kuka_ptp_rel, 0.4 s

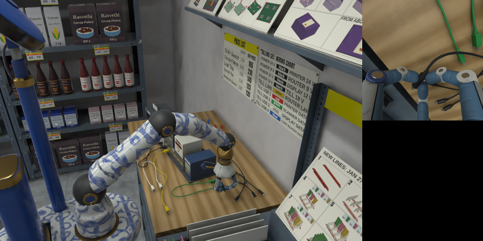R joints 7 47 11 80 -10 54 -16, 610 -1 919, 0 0 -100, 92 39 0, 11, tips 0 -16 132, 11 7 131, -10 6 131. Torso joints 567. Base. Camera 35 -833 1790, 36 81 -46, 91 -42 -2

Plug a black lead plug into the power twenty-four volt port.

PTP_REL {A1 3.09, A2 -1.12, A3 3.66, A4 3.31, A5 -3.25, A6 -1.23, A7 -14.48}
GRIP(0.0)
SET_index({index_x 1.0, index_y -0.1, index_z 0.9})
SET_middle({middle_x -1.1, middle_y -0.1, middle_z 1.0})
